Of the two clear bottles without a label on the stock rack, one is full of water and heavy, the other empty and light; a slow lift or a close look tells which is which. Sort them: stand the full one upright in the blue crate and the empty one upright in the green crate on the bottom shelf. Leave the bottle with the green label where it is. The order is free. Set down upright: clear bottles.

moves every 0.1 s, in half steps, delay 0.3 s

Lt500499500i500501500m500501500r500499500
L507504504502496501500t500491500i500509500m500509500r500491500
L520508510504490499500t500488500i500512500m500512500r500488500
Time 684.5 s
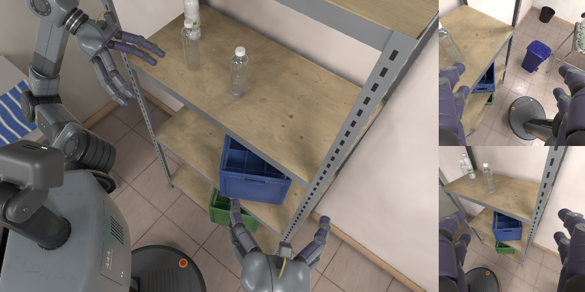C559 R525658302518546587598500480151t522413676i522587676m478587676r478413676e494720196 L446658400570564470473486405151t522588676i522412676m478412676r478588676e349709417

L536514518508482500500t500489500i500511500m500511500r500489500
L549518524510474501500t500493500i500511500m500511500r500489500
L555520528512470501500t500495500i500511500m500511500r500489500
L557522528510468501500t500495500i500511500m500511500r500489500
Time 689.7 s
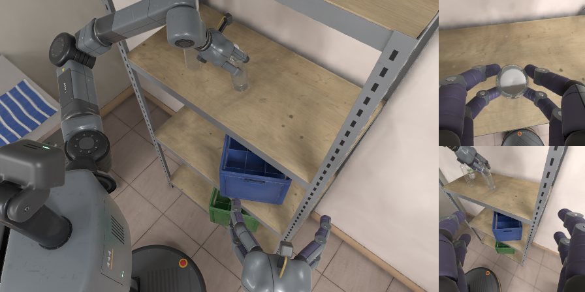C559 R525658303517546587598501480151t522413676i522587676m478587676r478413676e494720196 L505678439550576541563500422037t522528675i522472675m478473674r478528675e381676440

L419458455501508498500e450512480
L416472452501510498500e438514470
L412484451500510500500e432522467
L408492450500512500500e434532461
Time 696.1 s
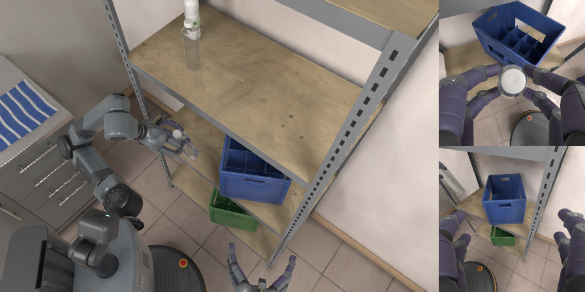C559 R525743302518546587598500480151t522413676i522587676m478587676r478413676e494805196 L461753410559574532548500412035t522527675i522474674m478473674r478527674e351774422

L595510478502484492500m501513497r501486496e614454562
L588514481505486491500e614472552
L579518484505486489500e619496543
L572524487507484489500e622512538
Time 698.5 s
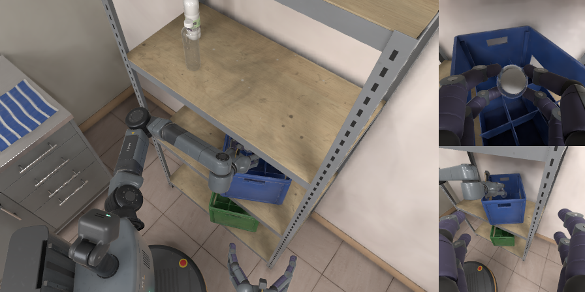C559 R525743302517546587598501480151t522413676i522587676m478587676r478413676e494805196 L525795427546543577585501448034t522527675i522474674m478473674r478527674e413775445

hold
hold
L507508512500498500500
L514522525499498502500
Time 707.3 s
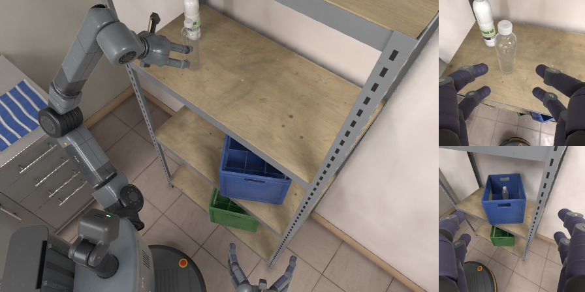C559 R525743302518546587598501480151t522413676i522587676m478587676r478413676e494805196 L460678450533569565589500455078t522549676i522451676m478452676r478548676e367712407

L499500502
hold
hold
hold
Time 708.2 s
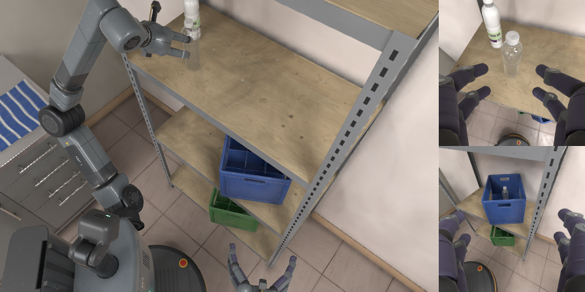C559 R525743302517546587598501480151t522413676i522587676m478587676r478413676e494805196 L459676452530570565591500458078t522549676i522451676m478452676r478548676e369710406

L506508516498500501500
L515516537
L524524556495500503500
L528530564493500502500
L527530559493500502500
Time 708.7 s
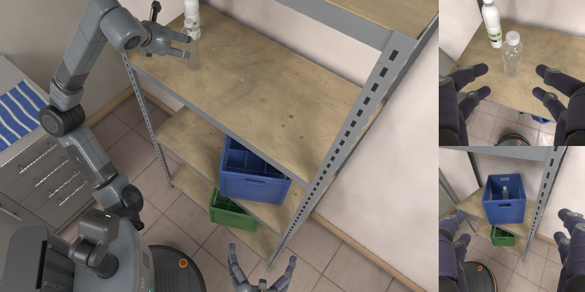C559 R525743302518546587598501480151t522413676i522587676m478587676r478413676e494805196 L460677455530570565591500458078t522549676i522451676m478452676r478548676e371710407

L523528552495500503500
L519526543495500503500
L516522533496500501500
L512518524498500501500
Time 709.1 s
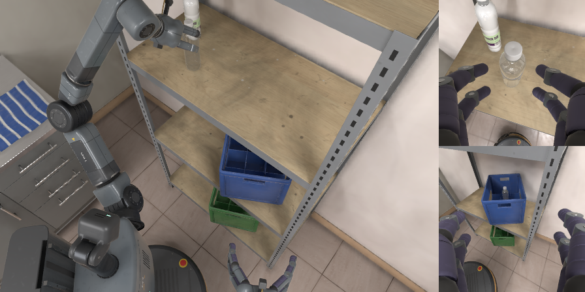C559 R525743302518546587598501480151t522413676i522587676m478587676r478413676e494805196 L466684468528574561591500458078t522549676i522451676m478452676r478548676e376711412

L507512519498500501500
L504506509
hold
hold
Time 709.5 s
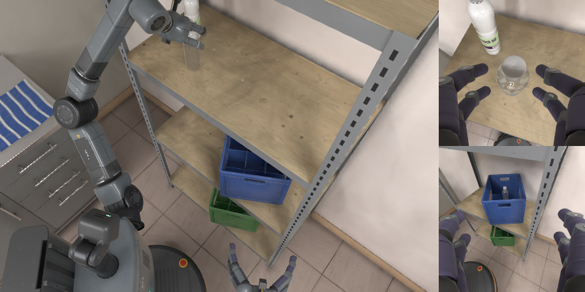C559 R525743302518546587598501480151t522413676i522587676m478587676r478413676e494805196 L469689475527577559591500458078t522549676i522451676m478452676r478548676e379711414

hold
Lt500492500i500508500m500508500r500492500
Lt500488500i500512500m500512500r500488500
Lt500488500i500512500m500512500r500488500
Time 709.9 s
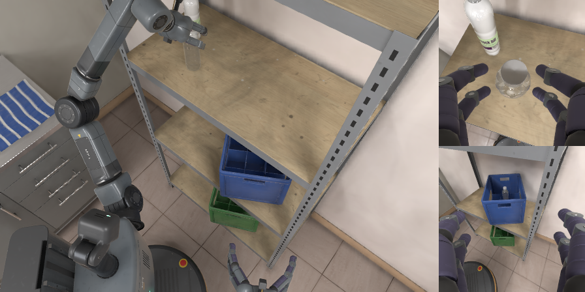C559 R525743302518546587598501480151t522413676i522587676m478587676r478413676e494805196 L469689476527577558591500458078t522549676i522451676m478452676r478548676e379712414

Lt500488500i500512500m500512500r500488500
Lt500488500i500512500m500512500r500488500
Lt500494500i500511500m500511500r500489500
Lt500498499i500504499m500504499r500495499
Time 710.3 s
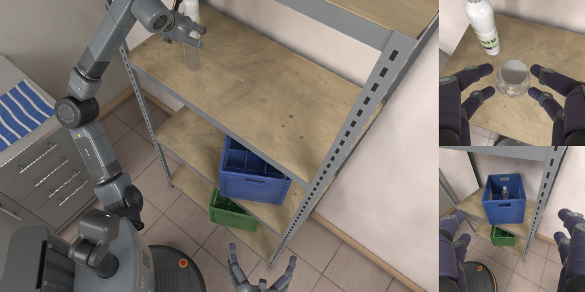C559 R525743302517546587598501480151t522413676i522587676m478587676r478413676e494805196 L470689476527577558591500458054t522536676i522462676m478463676r478537676e379712414

Lt500494497i500509496m500510496r500490496
Lt500490496i500513495m500514495r500485494
hold
L502488494500502500500i500511497r500487496
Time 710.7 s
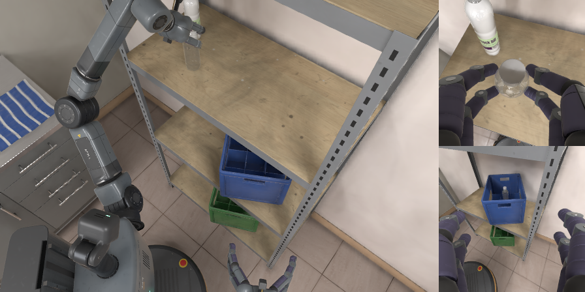C559 R525743302517546587598501480151t522413676i522587676m478587676r478413676e494805196 L469689476527577558591500458044t522531676i522468676m478468676r478532677e379712414

L502470486502506501500
L506454472502514499500
L513440454503522497500i500511498
L518436443503530497500
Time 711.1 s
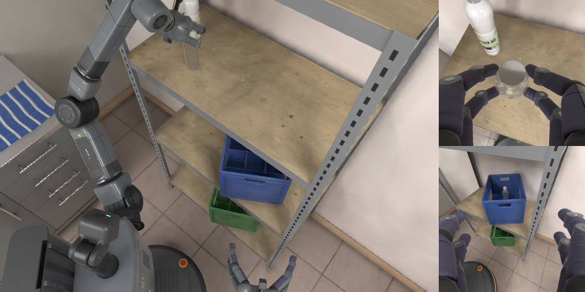C559 R525743302517546587598501480151t522413676i522587676m478587676r478413676e494805196 L470687475528577558590500457041t523529675i522469675m478470675r478530675e380710413

L519440437503534497500
L522444436503536497500
L524450436503538497500
L524456436503536497500
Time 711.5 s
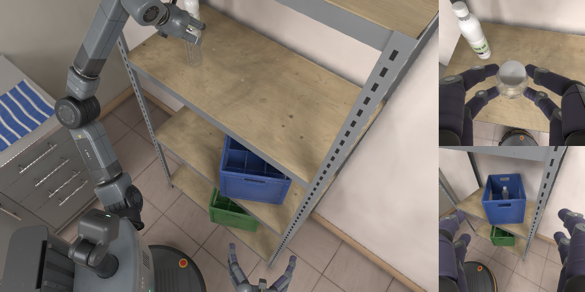C559 R525743302518546587598500480151t522413676i522587676m478587676r478413676e494805196 L473674464539575553581500441040t523529675i522470675m478470675r478530675e383706410

L524462436504536495500
L524466436504536495500
L524472436501536496500
L526480435501536496500
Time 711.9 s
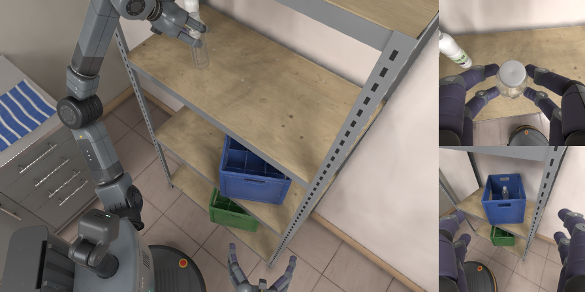C559 R525743302518546587598501480151t522413676i522587676m478587676r478413676e494805196 L479664449554573542561500421040t523529675i522470675m478470675r478530675e386704409

L529490433502538494500
L527498433502538494500
L527506433499536496500
L529516431499536496500
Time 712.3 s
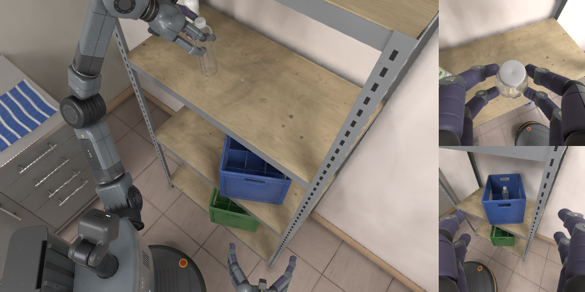C559 R525743302518546587598501480151t522413676i522587676m478587676r478413676e494805196 L485658434566570526537500407040t523529675i522470675m478470675r478530675e389704410

L532526430500538494500e508532538
L532534428500538494500e509538544
L532540430500536492500
L530548427499536489500
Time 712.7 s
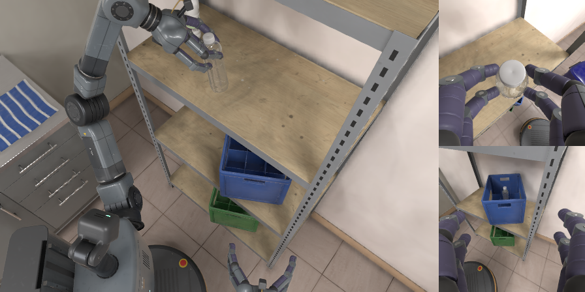C559 R525743302518546587598501480151t522413676i522587676m478587676r478413676e494805196 L492660418573568507510500400040t523529675i522470675m478470675r478530675e390708415

L529556425497536487500
L529562425497534487500
L530570429495532486500
L527576433494530484500
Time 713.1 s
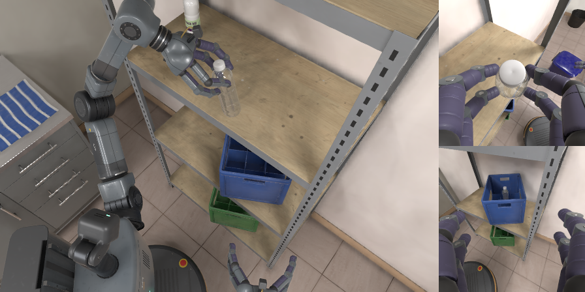C559 R525743302517546587598501480151t522413676i522587676m478587676r478413676e494805196 L499669401577562487482501402040t523529675i522470675m478470675r478530675e391719425

L524582436495526482500
L521586439495524482500
L518588441492522483500
L515592446492520485500
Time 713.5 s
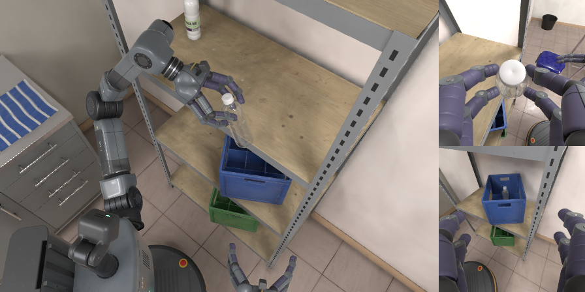C559 R525743302517546587598501480151t522413676i522587676m478587676r478413676e494805196 L505685384579552467461502408040t523529675i522470675m478470675r478530675e394736436

L506594454494518486500
L496594464495516488500
L486594475496514493500e534636505
L479594486495512495500e513630491
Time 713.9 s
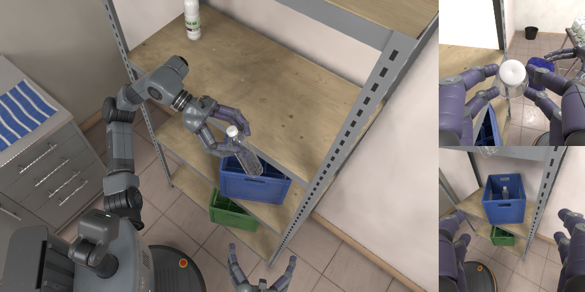C559 R525743302517546587598501480151t522413676i522587676m478587676r478413676e494805196 L509704371579540453447504415040t523529675i522470675m478470675r478530675e401761444

L470596496499510498500e491628481
L459596505500510500500e491630466
L455594513501508502500e492630454
L454592516501508504500e488620445
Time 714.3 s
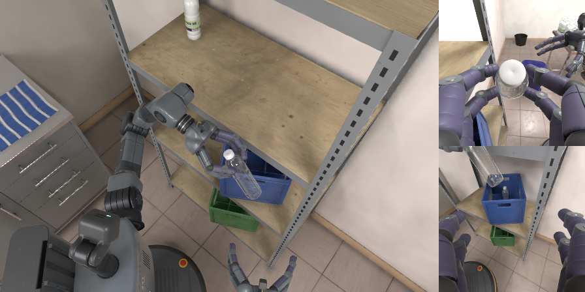C559 R525743302517546587598501480151t522413676i522587676m478587676r478413676e494805196 L505725366576533444440505420040t523529675i522470675m478470675r478530675e405792442

L449590519502508507500e480610436
L446588524504506507500e474596430
L444584528504506509500
L444582530506506510500
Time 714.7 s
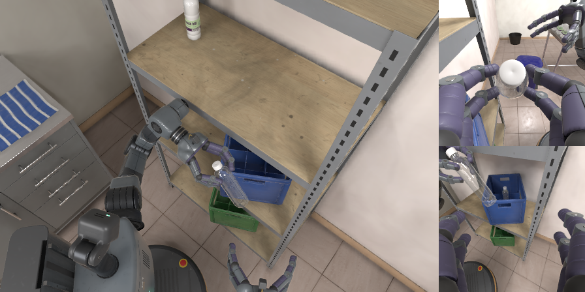C559 R525743302517546587598501480151t522413676i522587676m478587676r478413676e494805196 L495746369573533440435505424040t523529675i522470675m478470675r478530675e401821429

L442580532506506510500
L441578534506504510500
L440578535508504510500
L440576537508504510500e445524435
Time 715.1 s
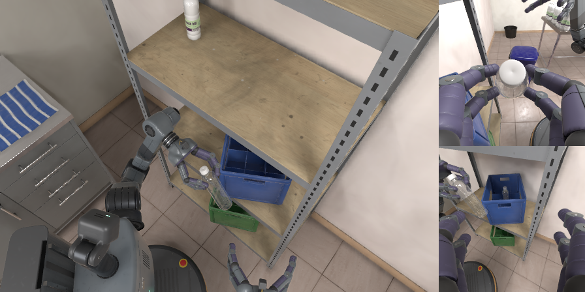C559 R525743302517546587598501480151t522413676i522587676m478587676r478413676e494805196 L482765376569538438432504426040t523529675i522470675m478470675r478530675e394839411

L444568537506504510500e411498446
L452558532506504510500e395476461
L463542523504504507500e410470471
L475528516503502505500e441476482
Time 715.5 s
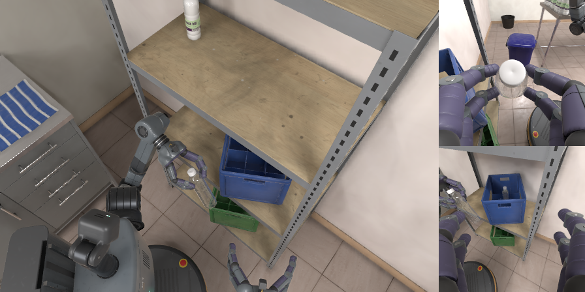C559 R525743302517546587598501480151t522413676i522587676m478587676r478413676e494805196 L468784385565545439431502428040t523529675i522470675m478470675r478530675e380846394

L490514508e471486494
Le493494502
hold
hold
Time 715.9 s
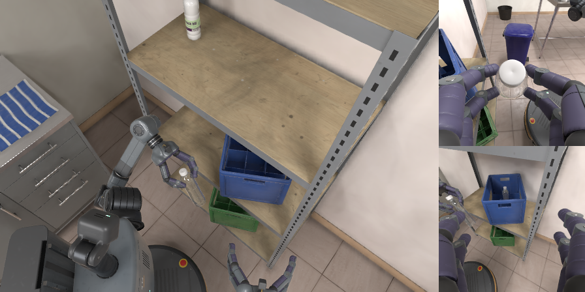C559 R525743302517546587598501480151t522413676i522587676m478587676r478413676e494805196 L462791388563548439430501429040t523529675i522470675m478470675r478530675e366841388

L500500500
R500506500 L500506500
R500516500e500516500 L500514500e499514502
R500524500e502526501 L500524500e500524506
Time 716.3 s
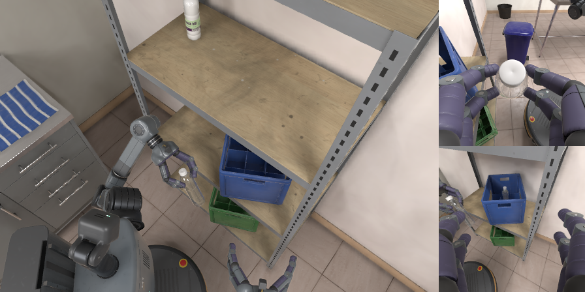C559 R525743302517546587598501480151t522413676i522587676m478587676r478413676e494805196 L462791388562549439430501429040t523529675i522470675m478470675r478530675e366841389

R500530500e502532501 L500532500e502534507
R500538500e500538500 L500538500t499493498e501540502
R500548500e498546499 L500546500e501544498
R500554500e494552498 L500552500e500546492
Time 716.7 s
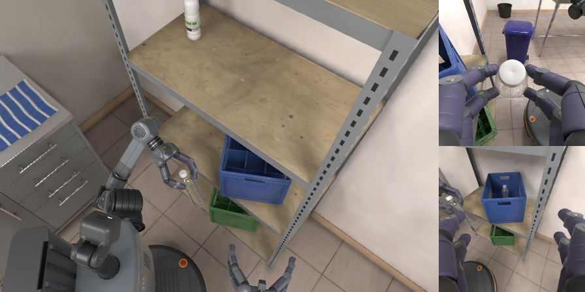C559 R525749302518546587598501480151t522413676i522587676m478587676r478413676e494810196 L462797388562549439430501429040t523529675i522470675m478470675r478530675e366846389

R500552500e494550498 L500554500e499546489
R500544500e498544499 L500546500e501542498
R500540500e500542500 L500540500e501540504
R500540500e500542500 L500540500e501540504
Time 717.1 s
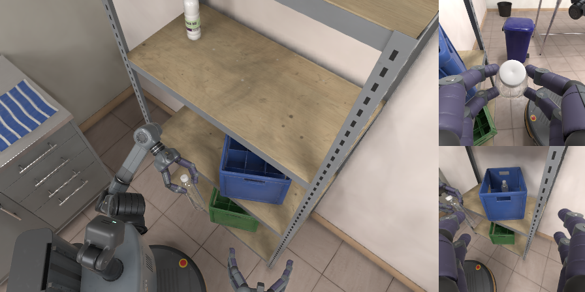C559 R525760302518546587598501480151t522413676i522587676m478587676r478413676e493821195 L462808388562549439430501429040t522529675i522470675m478470675r478530675e366857387

R500542500e500542500 L500542500e501542502
R500542500e500542500 L500542500e501542502
R500544500e500544500 L500542500e500542500
R498544499e498544499 L500544500e500542500
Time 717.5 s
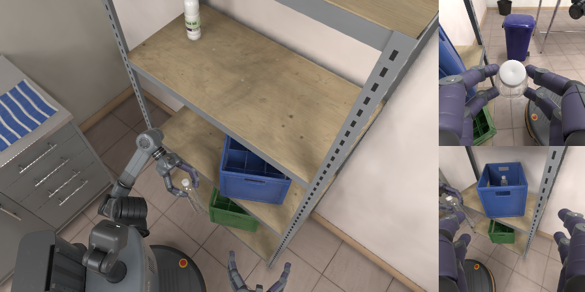C559 R525770302518546587598501480151t522413676i522587676m478587676r478413676e493831195 L462817388562549439430501429040t522529675i522470675m478470675r478530675e366866387

R498544499e500544500 L498544499e500542500
R500542500e500544500 L498542499e501542502
R500542500e500542500 L500542500e501542502
R500542500e500542500 L500542500e501542502
